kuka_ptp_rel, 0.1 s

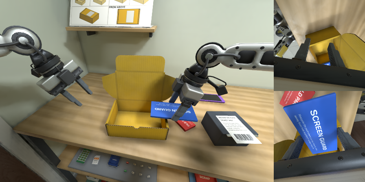R joints 114 46 -110 107 -68 69 -26, 431 -138 914, 3 27 -96, -99 15 1, 83. L joints 125 58 -116 108 -62 66 -78, 443 192 959, 15 -38 -91, 83 -46 32, 44. Torso joints 305. Base. Head 0 34. Camera 129 0 1197, 83 0 -56, 0 -100 0

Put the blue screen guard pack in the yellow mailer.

R: PTP_REL {A1 -0.78, A2 -4.07, A3 0.70, A4 -2.03, A5 0.16, A6 -0.87, A7 1.10}
R: GRIP(79.3)
L: GRIP(44.6)
